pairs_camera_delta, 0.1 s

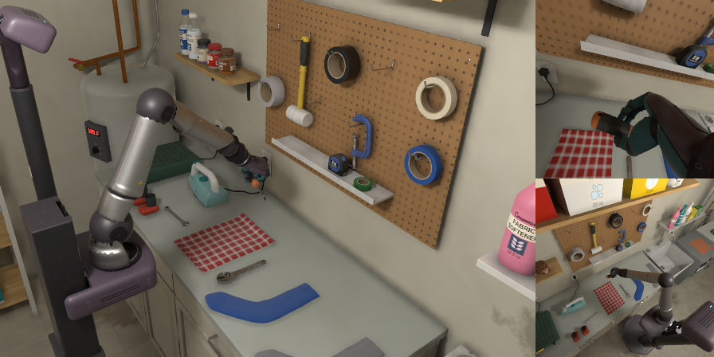R -48 1 1765, -11 65 75, 96 -12 24, 25, tips 15 24 124, 25 65 125, 7 63 125, -10 43 56, -22 41 51. Camera 1183, 2 -87 -50

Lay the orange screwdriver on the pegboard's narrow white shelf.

position x=+20 y=-60 z=-40 rotation rx=+3.4 ry=-6.7 rz=-7.4 grip=-15 thumb thumb_x=+4 thumb_y=+30 thumb_z=-10 index index_x=-3 index_y=-15 index_z=-5 middle middle_x=-1 middle_y=-13 middle_z=-6 ring ring_x=+0 ring_y=+0 ring_z=+0 little little_x=+0 little_y=+0 little_z=+0
